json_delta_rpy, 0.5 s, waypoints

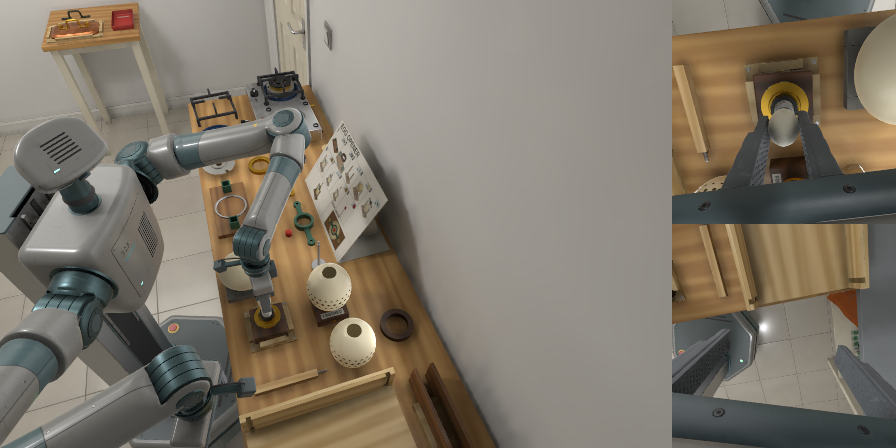R 409 -429 324, 0 0 -100, 0 -100 0, 128. L 432 -57 147, 1 -1 -100, -37 93 -1, 34. Base. Camera 619 -640 1166, 0 65 -76, 100 2 2

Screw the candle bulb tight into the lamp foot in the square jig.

{"right": {"position": {"x": 0.2, "y": 0.1, "z": -0.1}}, "left": {"position": {"x": -1.2, "y": 1.2, "z": -2.6}, "rotation": {"roll": 0.2, "pitch": 0.3, "yaw": -66.9}, "grip": 0.23}, "base": {"forward": -0.2, "left": 0.3, "turn_left": 0.0}}
